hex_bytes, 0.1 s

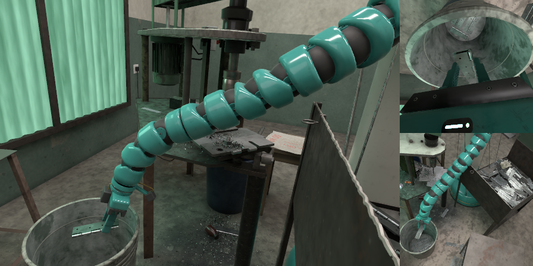R -238 519 592, -37 93 -8, 31 4 -95, 36. Camera 898, 2 35 94, 100 -7 0

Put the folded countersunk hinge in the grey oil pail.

7FD7FC80F800800800D16
